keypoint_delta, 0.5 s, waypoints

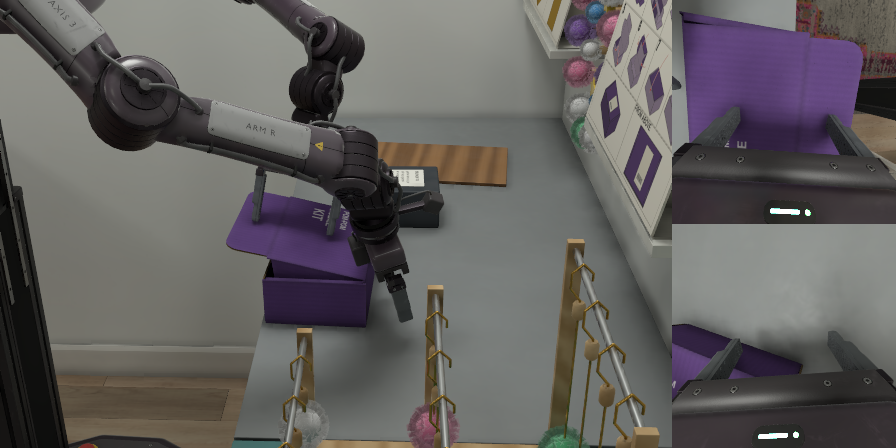R 72 708 1214, 21 94 28, 22 23 -95, 110. L -81 646 1321, -20 95 -24, -98 -17 12, 110. Base. Camera 767, -1 44 90, 100 2 0

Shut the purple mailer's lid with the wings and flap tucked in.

R501500500 L502500500 B500500500
